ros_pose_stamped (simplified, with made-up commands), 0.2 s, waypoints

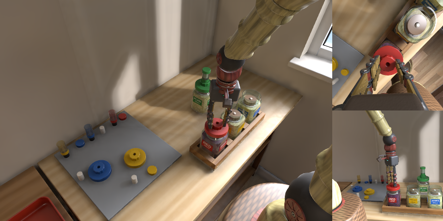R 403 -237 194, 1 0 -100, -75 -67 -1, 40. Base. Camera 101 336 854, 51 -51 -70, -71 -70 -1
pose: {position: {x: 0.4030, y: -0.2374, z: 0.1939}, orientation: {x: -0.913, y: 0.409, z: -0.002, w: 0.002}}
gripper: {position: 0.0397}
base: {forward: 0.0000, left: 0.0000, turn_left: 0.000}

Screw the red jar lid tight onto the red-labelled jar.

pose: {position: {x: 0.4027, y: -0.2367, z: 0.1935}, orientation: {x: -0.792, y: 0.610, z: 0.002, w: 0.000}}
gripper: {position: 0.0302}
